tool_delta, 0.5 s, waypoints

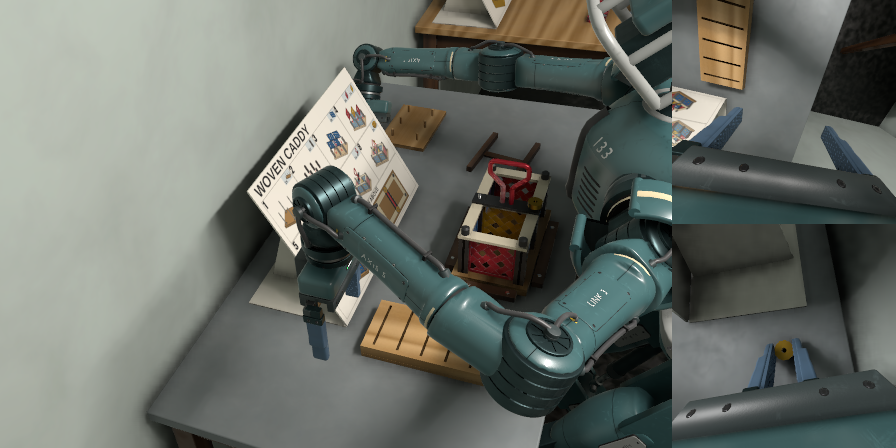R -16 936 1380, -16 83 -53, -96 0 28, 24. L -54 740 696, 0 100 0, -36 0 -93, 110. Base. Camera 954, -5 63 77, 100 8 0

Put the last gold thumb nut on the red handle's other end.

R523490466504501494477 B500500500
